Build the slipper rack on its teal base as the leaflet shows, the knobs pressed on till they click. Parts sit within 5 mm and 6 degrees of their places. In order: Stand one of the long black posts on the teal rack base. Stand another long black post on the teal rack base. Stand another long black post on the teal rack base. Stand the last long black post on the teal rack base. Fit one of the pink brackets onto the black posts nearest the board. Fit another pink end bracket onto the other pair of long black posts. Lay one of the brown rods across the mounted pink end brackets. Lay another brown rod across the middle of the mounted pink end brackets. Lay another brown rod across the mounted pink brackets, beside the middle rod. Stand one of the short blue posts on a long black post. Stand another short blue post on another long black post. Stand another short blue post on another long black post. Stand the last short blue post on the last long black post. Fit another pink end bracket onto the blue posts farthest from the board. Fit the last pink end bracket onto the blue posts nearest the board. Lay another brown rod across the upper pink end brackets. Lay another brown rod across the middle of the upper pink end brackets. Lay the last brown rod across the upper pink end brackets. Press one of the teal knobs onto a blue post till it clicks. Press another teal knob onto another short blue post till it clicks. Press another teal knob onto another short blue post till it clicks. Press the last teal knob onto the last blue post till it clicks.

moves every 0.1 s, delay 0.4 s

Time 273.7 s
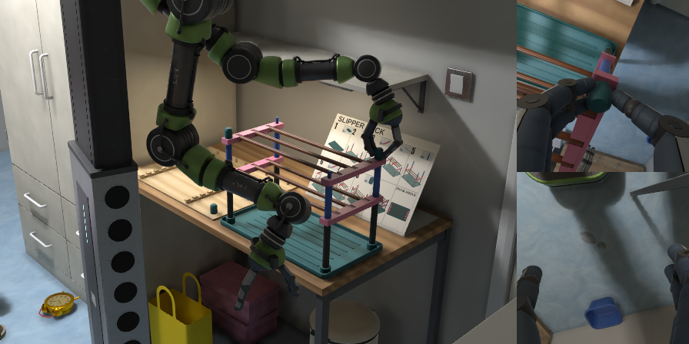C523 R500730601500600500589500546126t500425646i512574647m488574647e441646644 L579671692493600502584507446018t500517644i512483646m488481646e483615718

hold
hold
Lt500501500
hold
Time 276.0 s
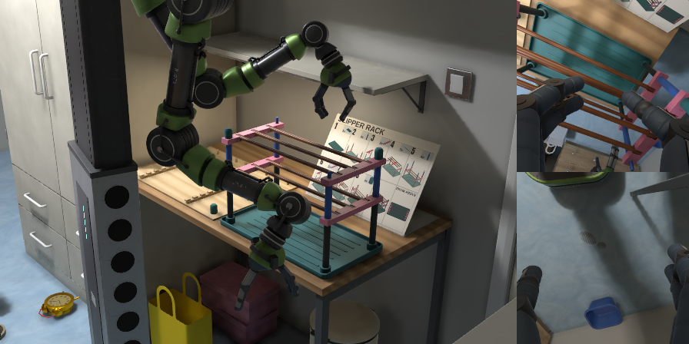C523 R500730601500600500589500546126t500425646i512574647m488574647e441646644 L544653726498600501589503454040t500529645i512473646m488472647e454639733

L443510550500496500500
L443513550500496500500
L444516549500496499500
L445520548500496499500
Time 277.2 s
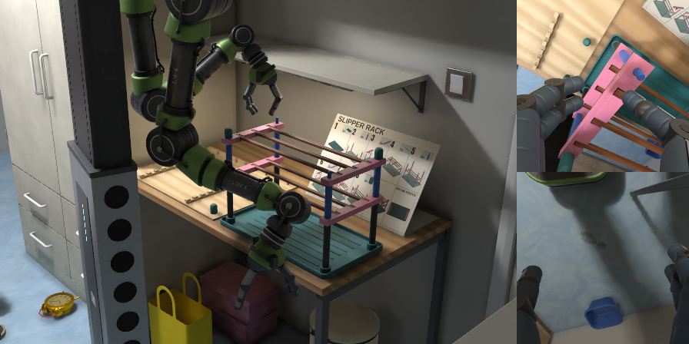C523 R499730601500600500589500546126t500425646i512574647m488574647e441646644 L494669771500600499594500466040t500529645i512473646m488472647e412649733

L490573507500499500500
L494574503
L498575499
L501574497501499500500
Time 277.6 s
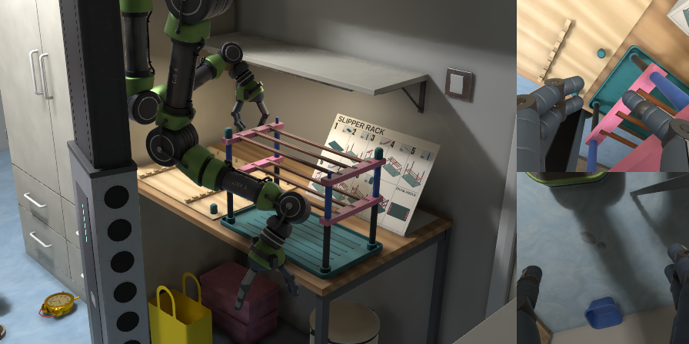C523 R499730601500600500589500546126t500425646i512574647m488574647e441646644 L486688778500600500595500468040t500529645i512473646m488472647e406648728

L503570496
L504563495
L503550495
L502536496
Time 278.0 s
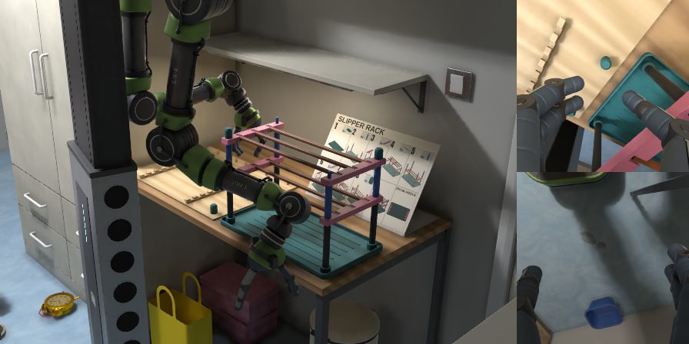C523 R499730601500600500589500546126t500425646i512574647m488574647e441646644 L485711778500600499595500469040t500529645i512473646m488472647e405648727

L501521498
hold
L500504499
hold
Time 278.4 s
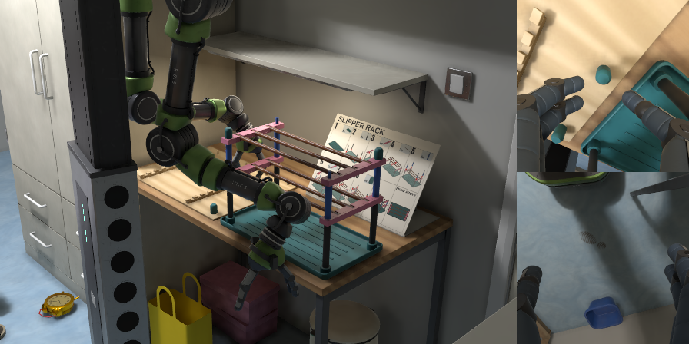C523 R499730601500600500589500546126t500425646i512574647m488574647e441646644 L487728777500600500595500469040t500529645i512473646m488472647e407649729

hold
hold
hold
hold
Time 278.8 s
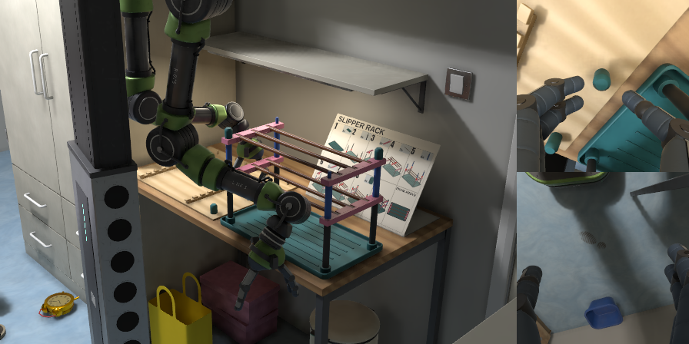C523 R499730601500600500589500546126t500425646i512574647m488574647e441646644 L487731777500600500595500469040t500529645i512473646m488472647e408649729

hold
L500500499
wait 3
L499506499
L499514499t500495499i500503499m500504499
L499522499t500497500i500503500m500503500
L499526500t500495499i500504499m500504499
L500524500t500488497i500510498m500510498
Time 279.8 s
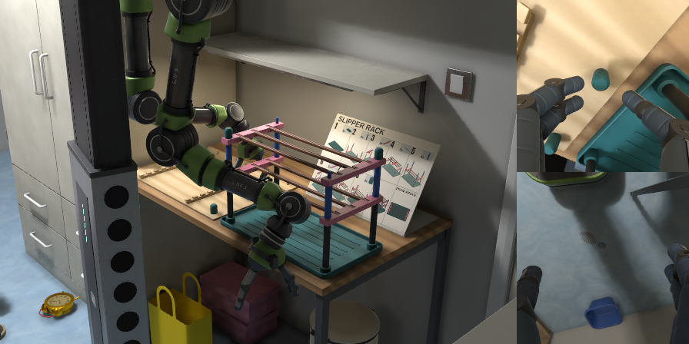C523 R499730601500600500589500546126t500425646i512574647m488574647e441646644 L487731777500600500595500469040t500529645i512473646m488472647e408649729

L500520500t500497501i500504501m500504501
L499513499t500498501m500503501
Lt500500502i500502501m500502501
Lt500497501i500504500m500504500
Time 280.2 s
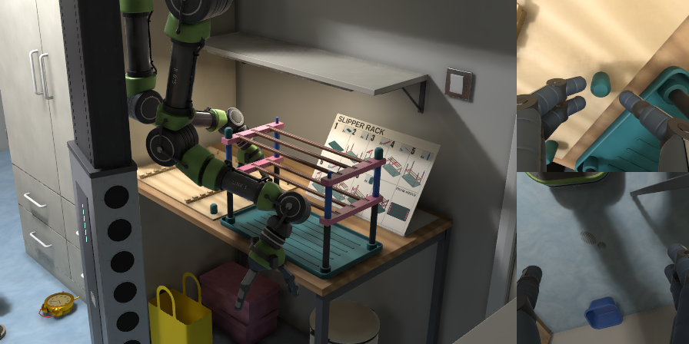C523 R499730601500600500589500546126t500425646i512574647m488574647e441646644 L487738777500600500595500469032t500525645i512476646m488476646e410649731

Lt500496500i500505500m500505500
Lt500495500i500505500m500504500
Lt500495500i500505500m500505500
Lt500501500i500499500m500505500
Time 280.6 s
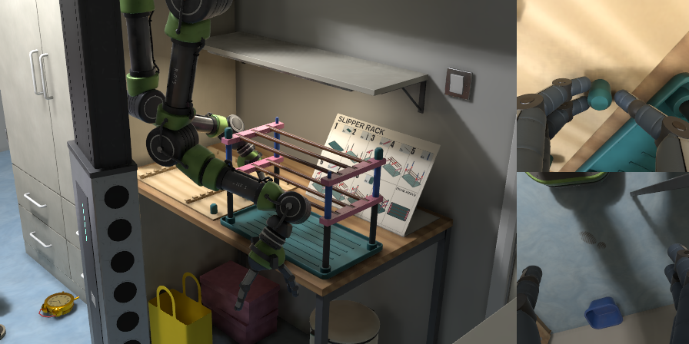C523 R499730601500600500589500546126t500425646i512574647m488574647e441646644 L487742777500600500595500469023t500520645i512480646m488481646e411649732

Lt500491496i500507497m500507497
L499498500t500481491i500514494m500513494
L499490500t500479491i500515494m500514494
L500478501500499500500t500483492i500513495m500513494
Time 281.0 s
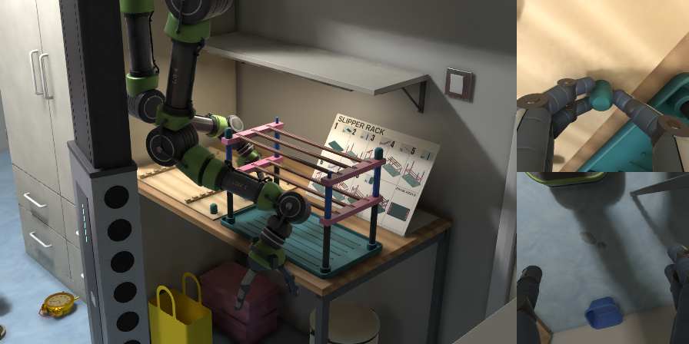C523 R499730601500600500589500546126t500425646i512574647m488574647e441646644 L487742776500600500595500469016t500517646i512484647m488485647e411649732

L501462502499497500500t500484493i500514495
L501448504499495499500m500514494
L502437505500493499500
L502430505500492500500t500483492i500516494m500516494
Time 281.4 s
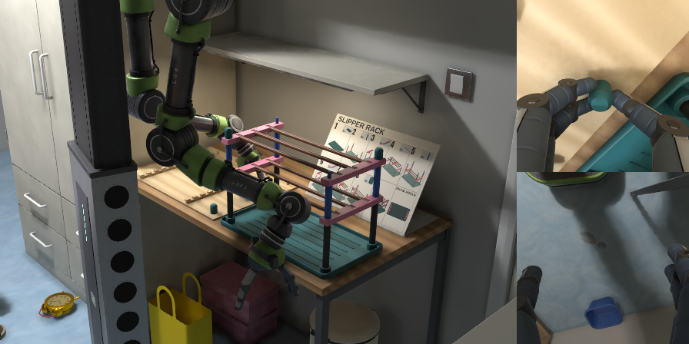C523 R499730601500600500589500546126t500425646i512574647m488574647e441646644 L487741777500600500595500469012t500514644i512485646m488486646e410649731

L503427505500491500500t500480490i500518492m500518492
L504425504499491500500t500478488i500520491m500520491
L505425503499491500500t500478489
L506425502499491500500
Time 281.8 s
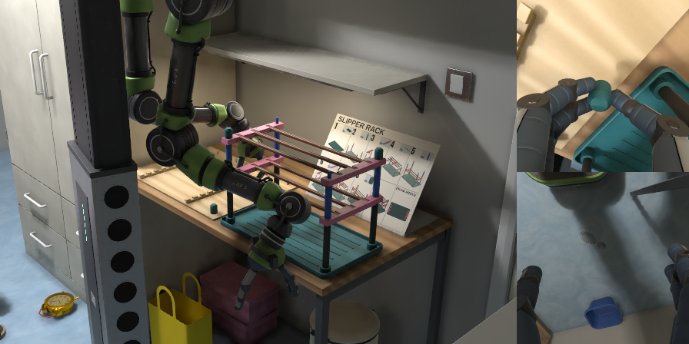C523 R499730601500600500589500546126t500425646i512574647m488574647e441646644 L488725778501600499597499474012t500514644i512485646m488486646e406648728

L509425499500492500500
L512426495500492500500
L517428489500494501500
L521431484500495501500
